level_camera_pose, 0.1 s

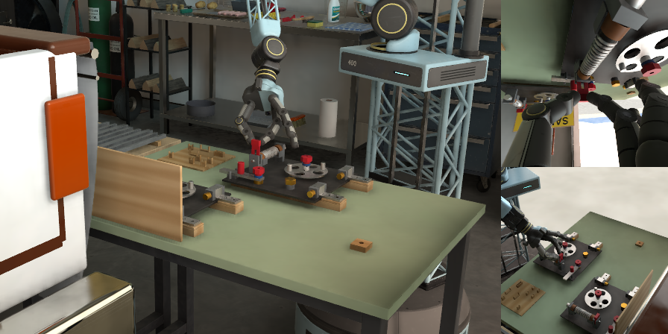R 34 554 1923, -10 71 -69, 96 -11 -25, 10, tips 0 -20 176, 30 97 175, 0 14 178, -30 97 175. Base. Camera 674, 1 32 95, 100 -2 0
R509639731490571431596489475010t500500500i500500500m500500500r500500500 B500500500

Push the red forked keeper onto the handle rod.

R508639731490571431596489475000t500504499m500491496
